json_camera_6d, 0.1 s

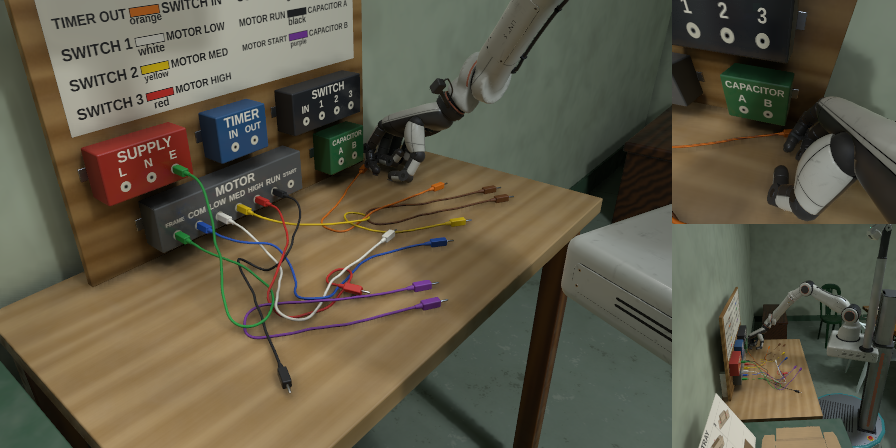R 103 -96 1213, -33 93 16, -66 -35 66, 12, tips 25 44 154, 25 93 157, 9 62 105, -14 57 94, -31 56 84. Base. Camera 497, -4 -88 -48
{"arm": {"position": [0.103, -0.096, 1.213], "rotation": [-0.672, -0.118, -0.731, -0.661, -0.349, 0.665], "gripper": 0.012, "thumb": [0.025, 0.044, 0.154], "index": [0.025, 0.093, 0.157], "middle": [0.009, 0.062, 0.105], "ring": [-0.014, 0.057, 0.094], "little": [-0.031, 0.056, 0.084]}, "base": [0.000, 0.000, 0.000]}

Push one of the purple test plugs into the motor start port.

{"arm": {"position": [0.103, -0.093, 1.213], "rotation": [-0.675, -0.120, -0.728, -0.661, -0.340, 0.669], "gripper": 0.011, "thumb": [0.024, 0.046, 0.154], "index": [0.024, 0.091, 0.157], "middle": [0.009, 0.062, 0.105], "ring": [-0.014, 0.057, 0.094], "little": [-0.030, 0.055, 0.084]}, "base": [0.000, 0.000, 0.000]}
